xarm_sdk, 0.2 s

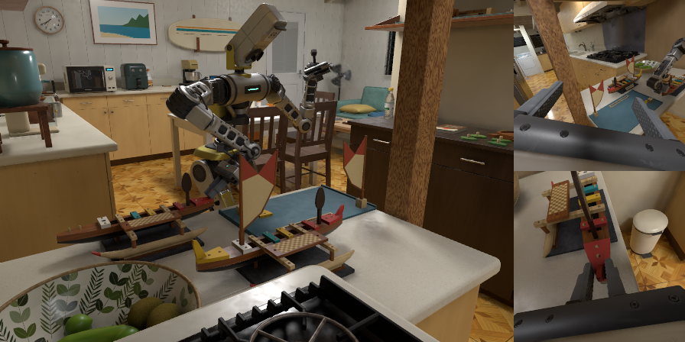R 245 -444 838, -29 -73 -62, -93 37 0, 19. L 310 239 1211, 57 -82 -7, -77 -50 -38, 110. Base. Camera 1042 -1322 1276, -54 79 -29, 82 57 0
right.set_servo_cartesian([244.7, -444.1, 838.1, -179.7, -51.8, -112.1])
right.set_gripper_position(148)
left.set_servo_cartesian([310.4, 238.6, 1211.0, -100.3, -67.1, -135.9])
left.set_gripper_position(850)
base.move(0.0, 0.0, 0.0)

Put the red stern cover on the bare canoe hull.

right.set_servo_cartesian([246.0, -441.5, 848.1, -179.8, -51.7, -112.1])
left.set_servo_cartesian([310.8, 238.4, 1211.0, -100.3, -67.0, -135.9])
